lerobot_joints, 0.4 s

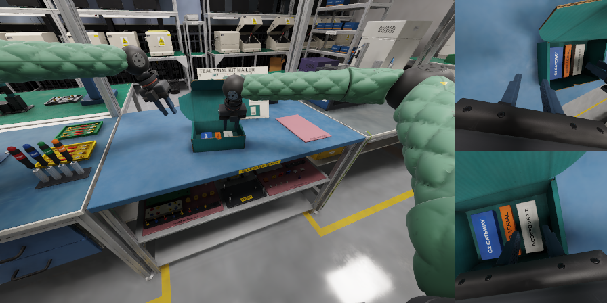R joints 104 41 -101 110 80 -77 71, 793 -116 85, 34 1 -94, 1 -100 0, 41. L joints 116 43 -111 100 115 -66 34, 812 146 167, 10 -33 -94, -30 -91 29, 35. Torso joints 465. Base. Head -8 38. Camera 148 -11 456, 77 -11 -62, -14 -99 0
{"right_j1.pos": 103.6, "right_j2.pos": 40.6, "right_j3.pos": -101.0, "right_j4.pos": 110.4, "right_j5.pos": 79.7, "right_j6.pos": -77.2, "right_j7.pos": 70.9, "right_grip.pos": 37, "left_j1.pos": 116.1, "left_j2.pos": 43.4, "left_j3.pos": -110.8, "left_j4.pos": 100.4, "left_j5.pos": 115.0, "left_j6.pos": -65.6, "left_j7.pos": 34.5, "left_grip.pos": 32, "t1.pos": 465.0, "forward.pos": 0.0, "left.pos": 0.0, "turn_left.pos": 0.0, "pan.pos": -8.0, "tilt.pos": 38.0}

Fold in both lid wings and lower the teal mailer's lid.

{"right_j1.pos": 105.3, "right_j2.pos": 49.7, "right_j3.pos": -95.9, "right_j4.pos": 108.9, "right_j5.pos": 92.6, "right_j6.pos": -75.4, "right_j7.pos": 44.7, "right_grip.pos": 33, "left_j1.pos": 110.6, "left_j2.pos": 41.4, "left_j3.pos": -102.7, "left_j4.pos": 90.8, "left_j5.pos": 121.4, "left_j6.pos": -72.0, "left_j7.pos": 0.2, "left_grip.pos": 32, "t1.pos": 465.0, "forward.pos": -0.1, "left.pos": 0.1, "turn_left.pos": 0.0, "pan.pos": -7.9, "tilt.pos": 38.0}
